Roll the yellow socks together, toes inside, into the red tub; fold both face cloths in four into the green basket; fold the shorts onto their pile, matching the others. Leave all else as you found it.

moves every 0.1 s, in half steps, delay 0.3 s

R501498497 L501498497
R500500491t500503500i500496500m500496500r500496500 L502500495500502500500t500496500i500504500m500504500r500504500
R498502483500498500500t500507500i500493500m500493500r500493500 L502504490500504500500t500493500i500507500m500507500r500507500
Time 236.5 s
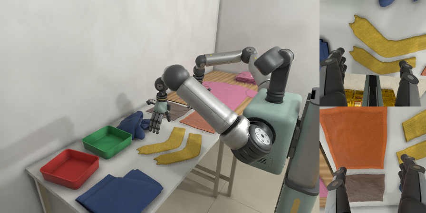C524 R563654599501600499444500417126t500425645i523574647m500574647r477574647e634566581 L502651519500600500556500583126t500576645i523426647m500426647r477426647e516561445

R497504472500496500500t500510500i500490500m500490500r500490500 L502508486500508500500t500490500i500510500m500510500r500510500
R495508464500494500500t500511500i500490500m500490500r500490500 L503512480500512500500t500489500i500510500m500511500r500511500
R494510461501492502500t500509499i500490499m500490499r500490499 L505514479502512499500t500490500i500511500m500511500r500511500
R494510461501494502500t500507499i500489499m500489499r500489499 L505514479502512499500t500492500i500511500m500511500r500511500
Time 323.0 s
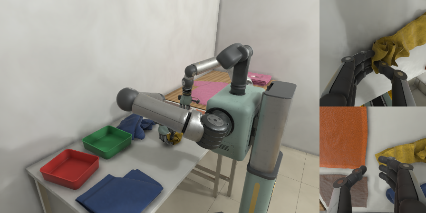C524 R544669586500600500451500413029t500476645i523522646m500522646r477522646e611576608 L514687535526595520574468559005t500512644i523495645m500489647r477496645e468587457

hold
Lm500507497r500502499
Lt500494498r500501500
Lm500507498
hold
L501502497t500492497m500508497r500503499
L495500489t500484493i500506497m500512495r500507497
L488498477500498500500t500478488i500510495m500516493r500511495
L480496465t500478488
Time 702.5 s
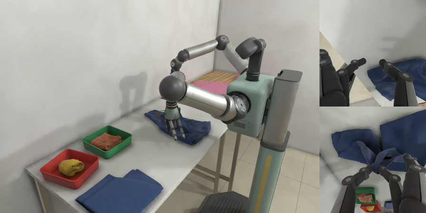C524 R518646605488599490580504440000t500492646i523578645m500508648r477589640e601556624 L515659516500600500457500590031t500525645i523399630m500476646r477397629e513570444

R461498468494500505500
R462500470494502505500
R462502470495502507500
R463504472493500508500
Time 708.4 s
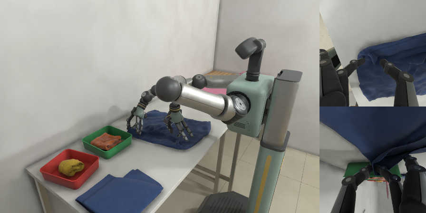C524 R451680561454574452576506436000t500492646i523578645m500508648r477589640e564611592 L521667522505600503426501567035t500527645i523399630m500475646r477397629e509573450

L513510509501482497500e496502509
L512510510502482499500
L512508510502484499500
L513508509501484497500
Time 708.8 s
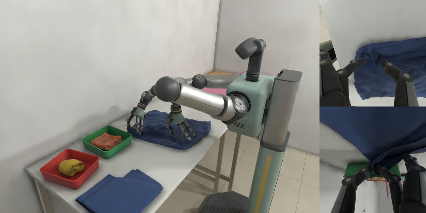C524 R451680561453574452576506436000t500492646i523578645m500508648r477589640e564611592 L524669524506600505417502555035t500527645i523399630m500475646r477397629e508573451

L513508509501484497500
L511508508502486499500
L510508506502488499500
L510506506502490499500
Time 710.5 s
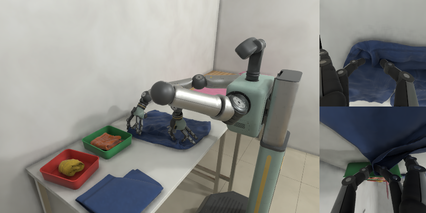C524 R451680561454574452576506436000t500492646i523578645m500508648r477589640e564611592 L527682528507599509407503537035t500527645i523399630m500475646r477397629e503581457

Lt500499500m500501500
Lt500495500m500504500
hold
Lm500504500
Lt500495500m500504500
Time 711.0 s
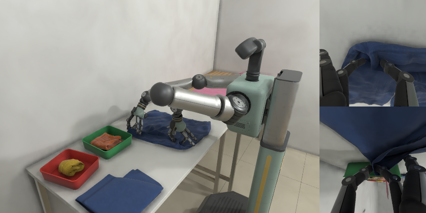C524 R451680561453574452576506436000t500492646i523578645m500508648r477589640e564611592 L527683529507599509407503537033t500526645i523399630m500475646r477397629e503581457

Lt500495500m500504500
Lm500504500
Lt500495500m500504500
Lt500495500m500504500
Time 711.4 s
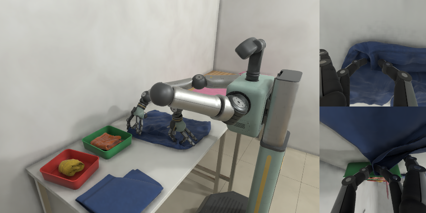C524 R451680561453574452576506436000t500492646i523578645m500508648r477589640e564611592 L527683529507599509407503537023t500520645i523399630m500480646r477397629e503581457

Lm500504500
Lt500495500m500504500
Lt500495500m500504500
Lm500504500
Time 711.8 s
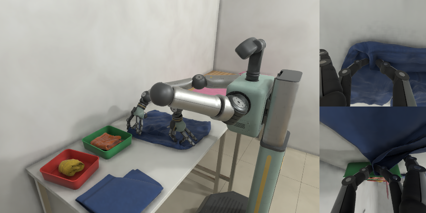C524 R451680561454574452576506436000t500492646i523578645m500508648r477589640e564611592 L527683529507599509407503537015t500516645i523399630m500484646r477397629e503581457

Lt500495500m500504500
Lt500495500m500504500
Lt500495500m500504500
Lt500495500m500505500
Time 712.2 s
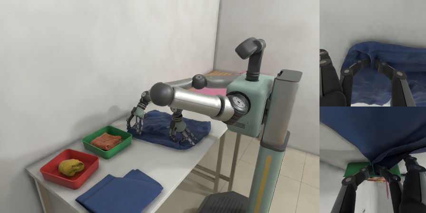C524 R451680561454574452576506436000t500492646i523578645m500508648r477589640e564611592 L527683529507599509407503537005t500511645i523399630m500489646r477397629e503581457

Lt500494500m500506500
Lt500493499m500507499
Lt500496498m500505498
Lt500486494i500501500m500520491r500502502
Lt500478488i500503503m500533481r500505504
Lt500472483i500506505m500540473r500508507
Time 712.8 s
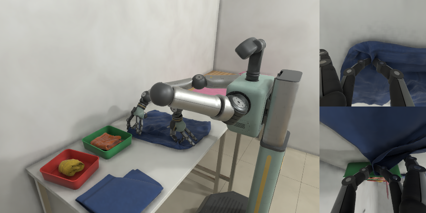C524 R451680561454574452576506436000t500492646i523578645m500508648r477589640e564611592 L527683529507599509407503537001t500508647i523399630m500490649r477397629e503581457

Li500506505
Li500507505r500506505
Li500506504r500507505
Li500504503
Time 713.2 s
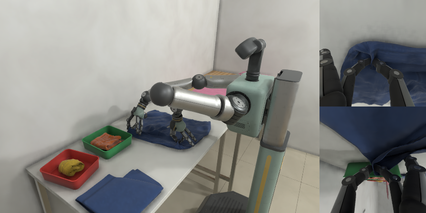C524 R451680561454574452576506436000t500492646i523578645m500508648r477589640e564611592 L527683529507599509407503537000t500508646i523403634m500491648r477402634e503581457

Li500505503r500504503
Li500505503r500504502
Li500502501
Li500503501r500502501
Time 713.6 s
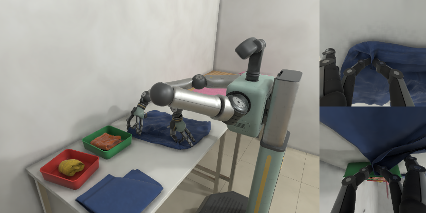C524 R451680561454574452576506436000t500492646i523578645m500508648r477589640e564611592 L527683529507599509407503537000t500508646i523410639m500491648r477410639e503581457

Li500503501r500504502
Li500504502r500505503
Li500505503
Li500505502r500504502
Lr500502501
hold
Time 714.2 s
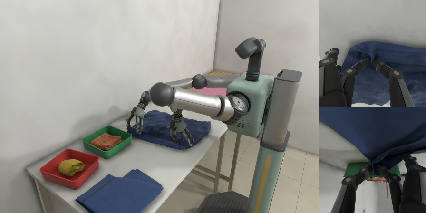C524 R451680561454574452576506436000t500492646i523578645m500508648r477589640e564611592 L527683529507599509407503537000t500508646i523417642m500491648r477416642e503581457

Li500501500r500501500
hold
Ri500507496r500505496 Lr500501500
Ri500514492 Lr500502501
Ri500514492r500505496
Ri500514491r500505496
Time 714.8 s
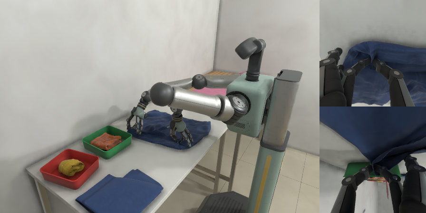C524 R451680561454574452576506436000t500492646i523578645m500508648r477589640e564611592 L527683529507599509407503537000t500508646i523422645m500491648r477420644e503581457

Ri500513490
Ri500512491
hold
hold
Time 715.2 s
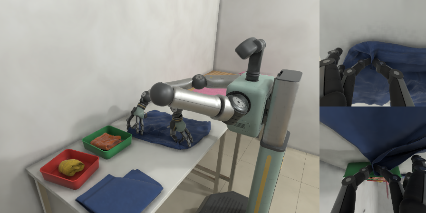C524 R451680561454574452576506436000t500492646i523594636m500508648r477590639e564611592 L527683529507599509407503537000t500508646i523422645m500491648r477422645e503581457

hold
hold
R505492502 L504492498e504492498
R507484505499498498500 L503482496
R508476507499496498500 L504474494503502501500
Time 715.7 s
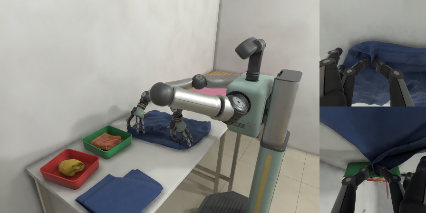C524 R451680561454574452576506436000t500492646i523604628m500508648r477590639e564611592 L527683529507599509407503537000t500508646i523422645m500491648r477422645e503581457

R510472506500496500500 L503470492503504501500
R510470506500496500500 L502468490503504501500
R509470509498496501500 L502468490504504503500
R508474507498494501500 L503470492
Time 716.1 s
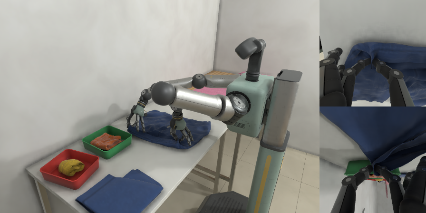C524 R452676562455575451578505437000t500492646i523604628m500508648r477590639e564609592 L527678527507599510408503538000t500508646i523422645m500491648r477422645e505579453

R507476505 L501472493501504502500
R506480504501496502500 L502480495
R506484504 L503484496503502501500
hold
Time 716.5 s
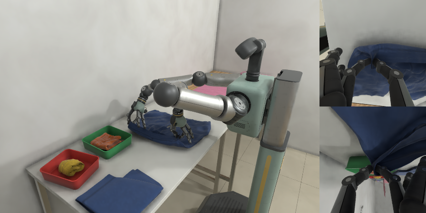C524 R452671563457574449580505440000t500492646i523604628m500508648r477590639e564607593 L526672525506599512409501541000t500508646i523422645m500491648r477422645e508578448

R505496502 L504496498500500500500
hold
hold
L504498503
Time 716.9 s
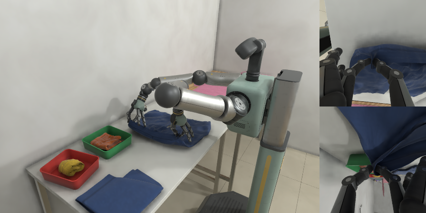C524 R452669564457574449580506441000t500492646i523604628m500508648r477590639e565605594 L527670525506599513409500542000t500508646i523422645m500491648r477422645e508578446

R508498503 L504498504 B500501500
R510498506 L506498508 B500503500
R513496512 L510498511 B500506500
R513496513 L513498512 B500509500
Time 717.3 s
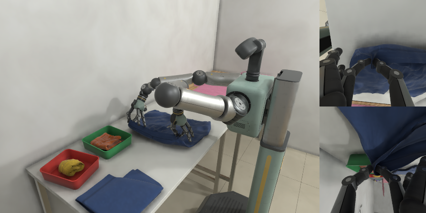C524 R452669564457574449580506441000t500492646i523604628m500508648r477590639e565605594 L527670525506599513409500541000t500508646i523422645m500491648r477422645e508578446

R515498517 L514498515e497486526 B500511500
R519498520 L516500519 B500512500
R521496523 L518498522 B500513500
R520496526 L520498526 B500514500
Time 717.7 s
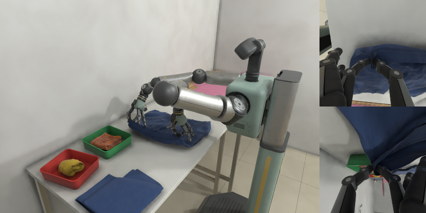C524 R452669564457574449580506441000t500492646i523604628m500508648r477590639e564604596 L527670525506599513409500541000t500508646i523422645m500491648r477422645e506576447

R522498525 L520498526 B500515500
R522498525 L520498526 B500515500
R522498525 L519498524 B500515500
R521498523e512492519 L518498522 B500514500
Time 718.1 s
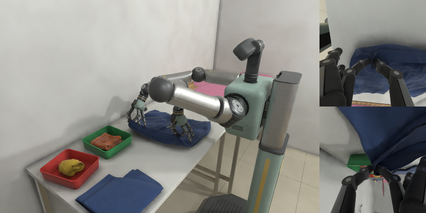C524 R453669564457574449580506441000t500492646i523604628m500508648r477590639e563601600 L527670525506599512409500541000t500508646i523422645m500491648r477422645e501573450

R519498524e510492520 L518498522 B500513499
R517496520e509492513 L517498520 B500511500
R516498519e507498510 L516498519 B500510500
R513496513e505504509 L512498514 B500508500
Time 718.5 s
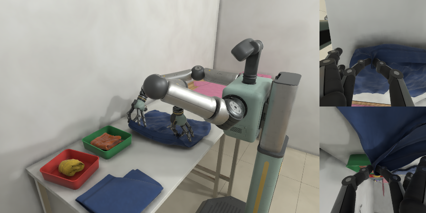C524 R453669564457574449580506441000t500492646i523604628m500508648r477590639e563599601 L527670525506599513409500542000t500508646i523422645m500491648r477422645e497571452

R509498509e501502502 L509498509 B500506500
R507498505e499504498 L507498505 B500504500
hold
hold
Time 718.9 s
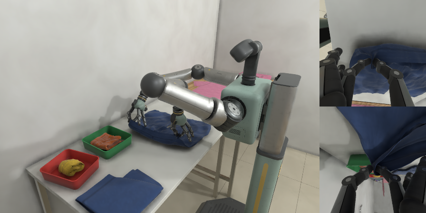C524 R453669564457574449580506441000t500492646i523604628m500508648r477590639e563598601 L527670525506599513409500541000t500508646i523422645m500491648r477422645e495570453

hold
hold
R506492504502500499500 L505492502500494500500
R509486509 L506486504498488501500
